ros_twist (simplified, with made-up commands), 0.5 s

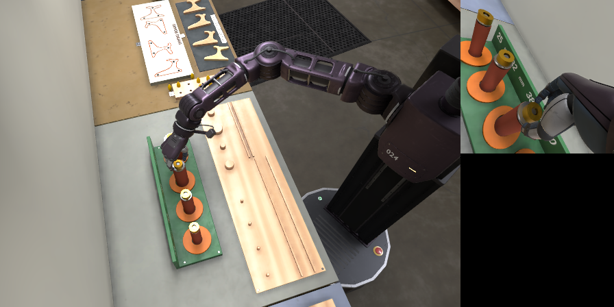R 543 -470 141, 1 1 -100, 99 10 1, 24, tips 13 14 104, 13 64 106, 6 37 63, -8 34 55, -18 33 50. Base. Camera 761 17 1028, -35 -39 -85, -75 66 1

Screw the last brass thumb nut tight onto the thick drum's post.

twist: {linear: {x: 0.001, y: 0.000, z: -0.001}, angular: {x: 0.00, y: 0.00, z: 0.00}}
gripper: {position: 0.012}
thumb: {thumb_x: 0.000, thumb_y: 0.014, thumb_z: 0.000}
index: {index_x: 0.000, index_y: -0.015, index_z: -0.001}
middle: {middle_x: 0.000, middle_y: 0.000, middle_z: 0.000}
ring: {ring_x: 0.000, ring_y: 0.000, ring_z: 0.000}
little: {little_x: 0.000, little_y: 0.000, little_z: 0.000}
cmd_vel: {linear: {x: 0.000, y: 0.000}, angular: {z: 0.000}}
